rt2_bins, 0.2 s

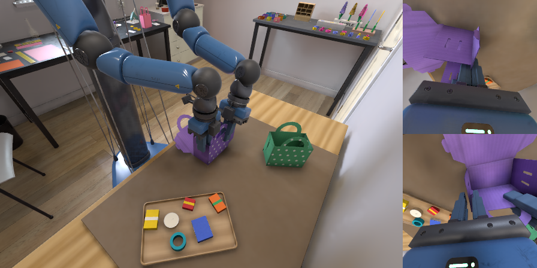R 513 -52 97, 0 0 -100, 1 100 0, 16. L 537 37 86, -1 -34 -94, 100 -1 0, 6. Base. Camera 768 -385 552, -45 56 -69, 77 64 2

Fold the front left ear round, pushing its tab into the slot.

0 128 128 134 128 128 128 212 128 128 128 128 128 128 239 128 128 128
